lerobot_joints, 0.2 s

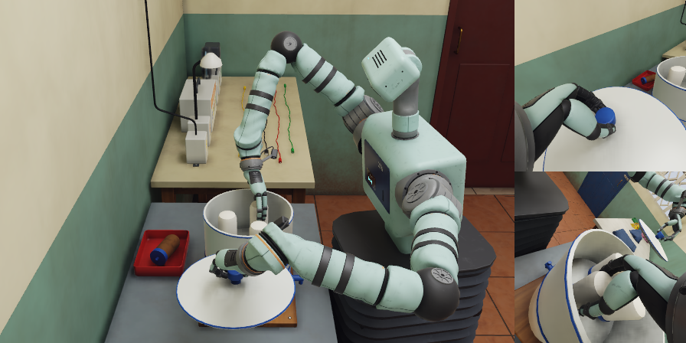R joints 139 50 -148 118 -150 -27 -104, 398 -99 257, 0 -1 -100, -4 100 -1, 60, tips 13 3 105, 17 76 106, 3 76 105. L joints 53 83 -29 94 136 -76 31, 516 304 367, -18 -47 -86, -93 36 0, 27, tips 13 -18 104, 17 -58 106, 4 -58 105. Torso joints 243. Base. Camera 615 1195 1081, -14 -87 -47, -99 16 0
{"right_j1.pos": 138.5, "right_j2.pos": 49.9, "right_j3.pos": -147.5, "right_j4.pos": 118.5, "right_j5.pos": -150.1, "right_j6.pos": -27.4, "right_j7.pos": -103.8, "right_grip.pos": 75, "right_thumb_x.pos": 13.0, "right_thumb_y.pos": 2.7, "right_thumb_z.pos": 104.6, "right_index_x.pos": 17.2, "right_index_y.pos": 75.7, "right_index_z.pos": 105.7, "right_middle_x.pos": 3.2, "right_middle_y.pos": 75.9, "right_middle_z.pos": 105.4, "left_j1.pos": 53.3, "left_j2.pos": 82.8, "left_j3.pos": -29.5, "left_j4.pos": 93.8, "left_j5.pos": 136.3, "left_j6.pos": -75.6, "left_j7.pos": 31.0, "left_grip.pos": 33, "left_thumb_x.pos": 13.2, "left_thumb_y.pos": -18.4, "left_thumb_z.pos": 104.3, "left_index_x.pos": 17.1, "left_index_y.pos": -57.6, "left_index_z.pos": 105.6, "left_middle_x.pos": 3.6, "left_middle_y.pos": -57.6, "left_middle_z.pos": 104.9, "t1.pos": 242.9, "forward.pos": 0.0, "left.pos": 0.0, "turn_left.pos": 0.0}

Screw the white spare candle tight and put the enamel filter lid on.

{"right_j1.pos": 138.5, "right_j2.pos": 49.8, "right_j3.pos": -147.5, "right_j4.pos": 118.4, "right_j5.pos": -149.9, "right_j6.pos": -27.2, "right_j7.pos": -103.7, "right_grip.pos": 66, "right_thumb_x.pos": 13.0, "right_thumb_y.pos": 6.7, "right_thumb_z.pos": 104.6, "right_index_x.pos": 17.2, "right_index_y.pos": 72.7, "right_index_z.pos": 105.7, "right_middle_x.pos": 3.2, "right_middle_y.pos": 70.9, "right_middle_z.pos": 105.4, "left_j1.pos": 53.4, "left_j2.pos": 82.8, "left_j3.pos": -29.5, "left_j4.pos": 93.6, "left_j5.pos": 136.4, "left_j6.pos": -75.7, "left_j7.pos": 30.9, "left_grip.pos": 14, "left_thumb_x.pos": 15.0, "left_thumb_y.pos": -34.4, "left_thumb_z.pos": 100.3, "left_index_x.pos": 17.1, "left_index_y.pos": -46.6, "left_index_z.pos": 102.3, "left_middle_x.pos": 3.5, "left_middle_y.pos": -52.3, "left_middle_z.pos": 103.1, "t1.pos": 243.0, "forward.pos": 0.0, "left.pos": 0.0, "turn_left.pos": 0.0}
